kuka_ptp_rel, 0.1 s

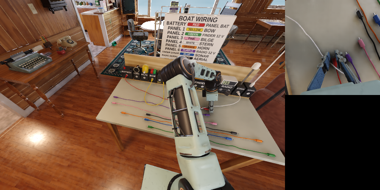R joints -25 63 -59 88 37 51 61, 567 -213 24, -4 -37 -93, -99 12 -1, 22. Torso joints 299. Base. Camera -2 155 637, 68 17 -72, 24 -97 0

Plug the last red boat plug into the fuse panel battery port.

PTP_REL {A1 -0.63, A2 -0.07, A3 -0.08, A4 0.16, A5 -0.10, A6 0.15, A7 0.50}
GRIP(21.5)
